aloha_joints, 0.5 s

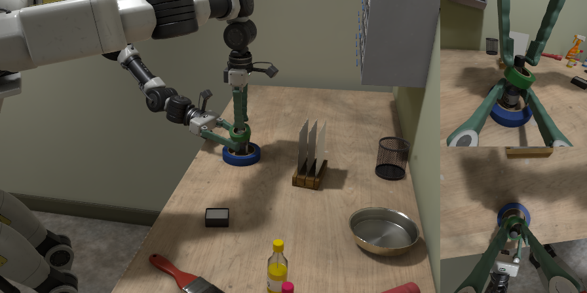R joints 122 10 -104 57 -83 13 173, 678 -162 123, -1 0 -100, -58 -81 0, 31. L joints 91 9 -116 70 25 -5 -102, 677 -159 50, 50 -85 -19, -86 -51 0, 34. Torso joints 481. Camera 202 -1286 670, 30 83 -46, 93 -36 -3
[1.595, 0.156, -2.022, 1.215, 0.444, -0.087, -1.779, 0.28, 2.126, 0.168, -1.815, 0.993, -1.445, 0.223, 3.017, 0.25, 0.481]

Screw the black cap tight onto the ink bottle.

[1.592, 0.155, -2.022, 1.212, 0.445, -0.086, -1.778, 0.23, 2.218, 0.145, -2.041, 1.064, -1.285, 0.395, 2.498, 0.25, 0.481]
